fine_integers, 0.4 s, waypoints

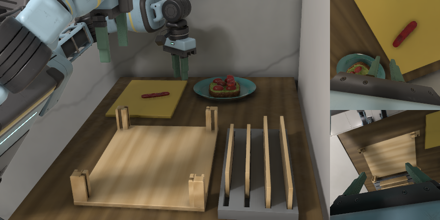R 429 45 293, 0 0 -100, 0 100 0, 110. L 471 510 72, 1 0 -100, -76 65 -1, 28. Base. Camera 765 -873 557, -23 89 -39, 97 22 -6
42940,4493,29273,-5,31414,8,11000,47063,51026,7206,-13083,28451,-74,2840,0,0,0

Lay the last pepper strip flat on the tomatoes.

42959,4489,29269,-4,31407,0,11000,39361,48034,4718,-6653,30663,-36,2839,-2,1,0
